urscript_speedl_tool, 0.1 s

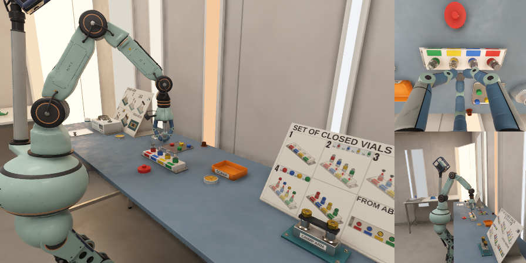R -148 368 1145, -1 100 0, -23 0 97, 13, tips 0 -15 146, 12 7 146, -13 7 146. Base. Camera 491, 0 28 96, 100 -2 0

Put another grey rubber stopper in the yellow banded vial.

speedl(in_tool([-0.026, -0.036, 0.090, 0.00, 0.00, 0.00]), a=5)
rq_move(255)
set_thumb([0.000, 0.000, 0.000])
set_index([0.000, 0.000, 0.000])
set_middle([0.000, 0.000, 0.000])
set_base([0.000, 0.000, 0.00])
